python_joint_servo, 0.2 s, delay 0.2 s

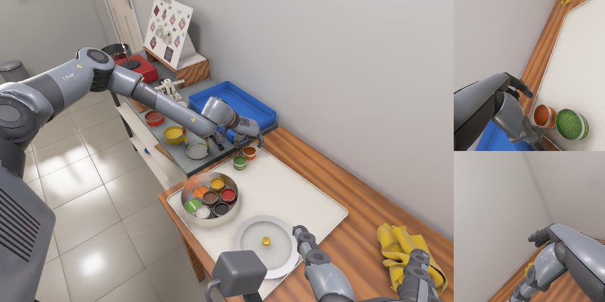R joints 28 66 -4 127 -128 61 -73, 563 -125 1261, 49 76 -43, 84 -55 -1, 96, tips 17 -13 122, 29 106 123, 6 107 125, -18 107 121. L joints 42 80 -76 91 36 -27 49, 618 452 888, 6 23 -97, -99 13 -3, 41, tips 17 -7 124, 27 -85 125, 6 -44 74, -13 -41 66. Torso joints 725. Base. Camera 411 -214 1543, 13 70 -70, 97 -23 -5
right.servo_j([0.494, 1.153, -0.062, 2.209, -2.236, 1.070, -1.268])
right.gripper.move(0.096)
right.move_thumb(0.017, -0.013, 0.122)
right.move_index(0.029, 0.106, 0.123)
right.move_middle(0.006, 0.107, 0.125)
right.move_ring(-0.018, 0.107, 0.121)
left.servo_j([0.741, 1.390, -1.320, 1.590, 0.622, -0.472, 0.858])
left.gripper.move(0.041)
left.move_thumb(0.017, -0.007, 0.124)
left.move_index(0.027, -0.085, 0.125)
left.move_middle(0.006, -0.044, 0.074)
left.move_ring(-0.013, -0.041, 0.066)
torso.move(0.725)
base.move(0.000, 0.000, 0.000)

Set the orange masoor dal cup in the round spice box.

right.servo_j([0.494, 1.153, -0.063, 2.209, -2.236, 1.069, -1.269])
left.servo_j([0.746, 1.368, -1.317, 1.547, 0.624, -0.466, 0.849])
left.move_index(0.027, -0.086, 0.125)
left.move_middle(0.006, -0.044, 0.075)
